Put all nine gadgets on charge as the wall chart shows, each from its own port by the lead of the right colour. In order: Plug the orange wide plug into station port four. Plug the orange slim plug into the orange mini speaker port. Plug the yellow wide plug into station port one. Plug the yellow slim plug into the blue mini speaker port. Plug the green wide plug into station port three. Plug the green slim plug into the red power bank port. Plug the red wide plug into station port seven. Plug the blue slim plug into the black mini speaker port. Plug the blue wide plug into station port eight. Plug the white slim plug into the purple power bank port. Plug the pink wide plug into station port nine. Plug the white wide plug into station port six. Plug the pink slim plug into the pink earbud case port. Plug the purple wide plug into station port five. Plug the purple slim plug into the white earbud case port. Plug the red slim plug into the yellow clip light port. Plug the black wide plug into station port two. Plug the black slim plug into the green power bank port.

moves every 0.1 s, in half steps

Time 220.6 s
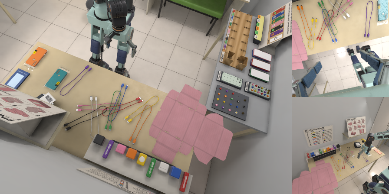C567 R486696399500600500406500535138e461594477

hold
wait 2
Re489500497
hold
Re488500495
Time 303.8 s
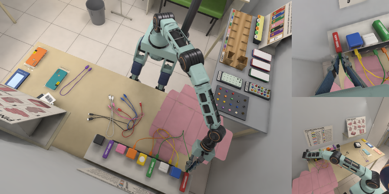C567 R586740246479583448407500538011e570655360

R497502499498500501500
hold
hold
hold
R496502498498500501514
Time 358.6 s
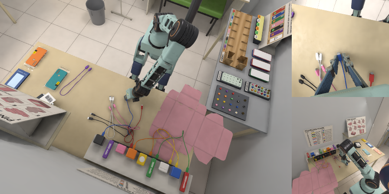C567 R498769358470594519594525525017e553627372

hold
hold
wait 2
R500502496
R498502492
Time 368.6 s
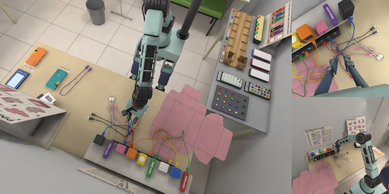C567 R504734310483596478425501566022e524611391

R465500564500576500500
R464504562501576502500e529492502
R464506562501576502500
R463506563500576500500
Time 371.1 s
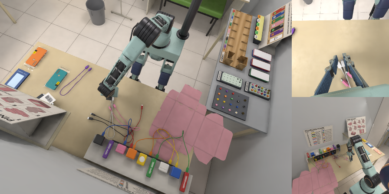C567 R473764362503595532600500492022e516632374

R500502500500498500490
R499506498501496502500
R501508497503494501500
R501508497502494499500
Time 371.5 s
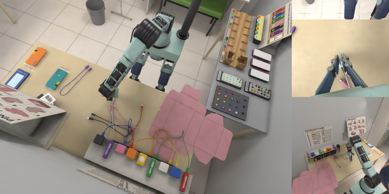C567 R473766362502594534600500495012e517632374

R501510497502494499500
R498510497501494502500
R500510496501494502500
R500510500500498500500
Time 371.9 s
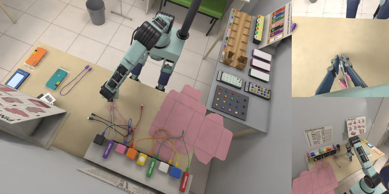C567 R473768361500594534600501499012e517634372

R500510500
R500510500
R500510500
R500500500
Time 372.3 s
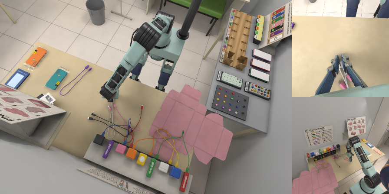C567 R473769362500594534600500499012e516636372

hold
hold
hold
hold
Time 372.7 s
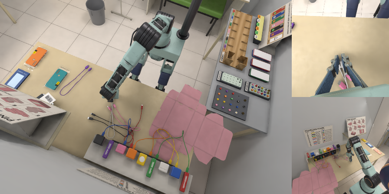C567 R473769361500594534600500499012e517635372

hold
R500500500500500500488
hold
hold
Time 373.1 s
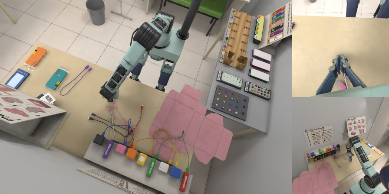C567 R473769361500594534600500499000e517635372

hold
hold
hold
hold
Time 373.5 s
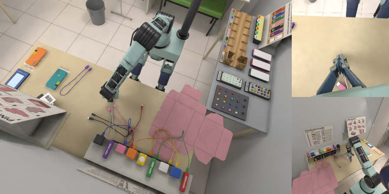C567 R473769361500594534600500499000e517635372

hold
hold
hold
R501498502
R501498506
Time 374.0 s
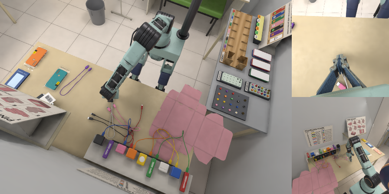C567 R473769362500594534600500499000e517635372

R500502507
R500506504
R501508502
R500508500
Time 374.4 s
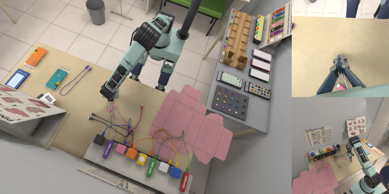C567 R473770363500594534600500499000e516635372

R500508500
R500508500500500500520
R500506500
R500500500
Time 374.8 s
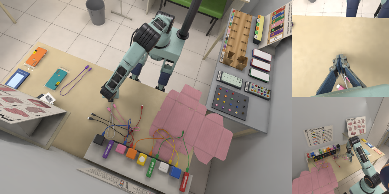C567 R473771363500594534600500499004e516636371

hold
hold
hold
hold
hold
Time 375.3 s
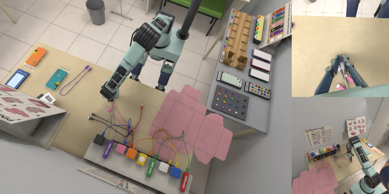C567 R473770362500594534600500499018e516636372

R499504494
R499504487
R499504478
R500504472
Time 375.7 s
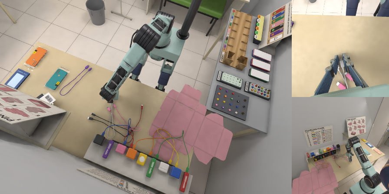C567 R473770360500594535600500499019e516637371

R499504470
R498504469
R498506473
R500506479
